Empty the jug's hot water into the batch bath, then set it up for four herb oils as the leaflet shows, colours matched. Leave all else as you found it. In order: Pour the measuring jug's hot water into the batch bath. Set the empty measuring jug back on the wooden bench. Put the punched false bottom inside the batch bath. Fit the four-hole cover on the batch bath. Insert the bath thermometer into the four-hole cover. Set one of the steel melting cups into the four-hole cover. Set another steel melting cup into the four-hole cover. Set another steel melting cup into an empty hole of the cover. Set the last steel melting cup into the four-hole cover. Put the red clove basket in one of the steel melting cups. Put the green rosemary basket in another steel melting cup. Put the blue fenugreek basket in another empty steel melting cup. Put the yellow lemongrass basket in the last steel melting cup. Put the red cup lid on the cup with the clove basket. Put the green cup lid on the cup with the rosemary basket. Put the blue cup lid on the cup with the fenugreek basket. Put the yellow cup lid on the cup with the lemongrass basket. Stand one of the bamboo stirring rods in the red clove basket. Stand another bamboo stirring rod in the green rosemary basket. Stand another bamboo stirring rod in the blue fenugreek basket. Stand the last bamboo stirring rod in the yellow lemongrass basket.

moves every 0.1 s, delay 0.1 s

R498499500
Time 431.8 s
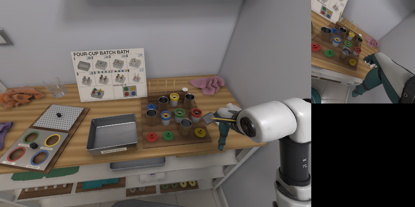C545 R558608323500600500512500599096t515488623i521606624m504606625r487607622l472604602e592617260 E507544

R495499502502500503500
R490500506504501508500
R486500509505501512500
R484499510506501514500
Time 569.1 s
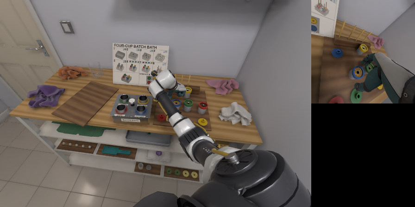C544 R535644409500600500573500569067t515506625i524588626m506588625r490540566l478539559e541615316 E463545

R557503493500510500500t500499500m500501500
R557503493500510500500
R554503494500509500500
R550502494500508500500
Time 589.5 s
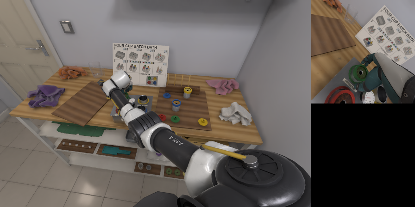C544 R457646416499600501488499599067t515505625i524588626m506588626r490541561l478540555e496597319 E463545

R504469498500501500500r500500502l500500502
R519465498500505500500r500500502l500500502
R538474496500510500500
R552489495500514500500
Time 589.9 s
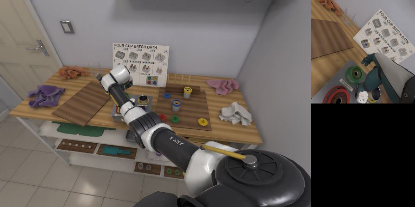C544 R461636415499600501492499600067t515506625i524588626m506588626r490540565l478539559e500600319 E463545

R557502495500516500500i500501500m500499500
R558510495499516500500t500505500i500499500m500497500r500500499l500500499
R557511495499516499500t500501500i500501500m500499500r499500500l501500500
R557510495500516499500t500505500i500497500m500497500r500500499l501500499
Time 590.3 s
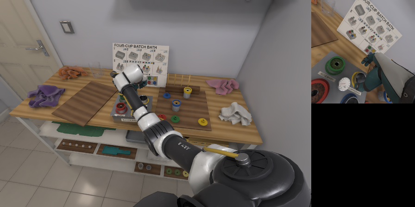C544 R480636414499600501510499599066t515507625i524588626m506587626r490540566l478539559e509608317 E463545

R557510495500517499500t500497500i500500499m500502500r500500501l500500501
R558511495500517500500
R558510495499517500500i500502500l500500501
R558510495500516500500
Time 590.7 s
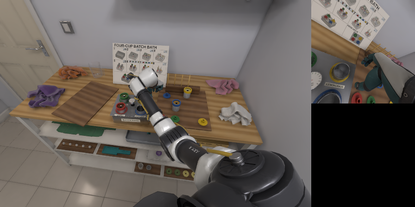C544 R506642413499600501535500594066t515507625i524587625m506587626r490540566l478539560e527615316 E463545

R557510495500516499500
R552510495500515499500
R546507496499513499500
R535505496500510500500
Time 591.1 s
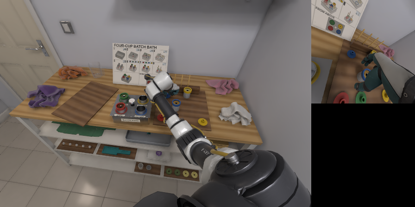C544 R525646411500600501552500585067t515506625i524588626m506588626r490540566l479539560e538616315 E463545

R525503497500507500500
R513501497500504500500
R505499498
hold
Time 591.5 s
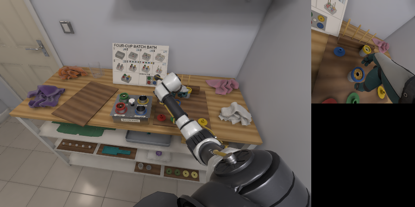C544 R536648410499600500561500579067t515506625i524588626m506588626r490540566l479539560e546616315 E463545

hold
hold
hold
R500498499
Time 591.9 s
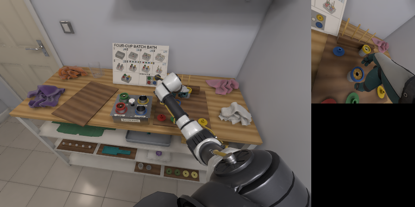C544 R536648410500600500561500579067t515506625i524588626m506588626r490540566l479539560e546616315 E463545

hold
hold
R500505499t500501500m500499500
R499512499t500506500i500497500m500496499r500500498l500500498
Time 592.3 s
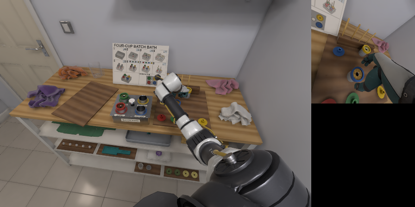C544 R536648410500600500561500579067t515506625i524588626m506588626r490540566l479539560e546616315 E463545

R499517498t500501500i500499500m500499500r500500499l501500500
R499515499t500507500i500496500m500496500r500500499l500500499
R500509499t500500499i500499500m500499500r500500501l500500501
Rt500507499i500496500m500495499r500500499l500500499
